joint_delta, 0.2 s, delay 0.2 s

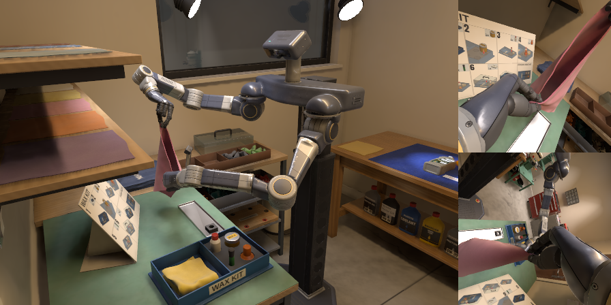R joints 48 98 -61 56 131 -109 -106, 514 -241 1225, 31 32 -90, -61 79 6, 0, tips 15 41 125, 24 50 125, 7 49 126, -10 43 56, -22 42 51. L joints 14 61 -70 65 107 -50 13, 508 -147 1015, -54 -68 -50, -81 59 6, 0, tips 13 -38 126, 23 -50 126, 6 -51 126, -10 -43 55, -22 -42 50. Torso joints 617. Base. Camera 955 988 1576, -49 -80 -35, -85 53 -3

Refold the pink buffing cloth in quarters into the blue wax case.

R548499504552513567621500t501516494i498493497m499491495r500500500l500500500 L544552462582429507624500t503479493i498509496m500507496r500500500l501501501 T498 B500500500
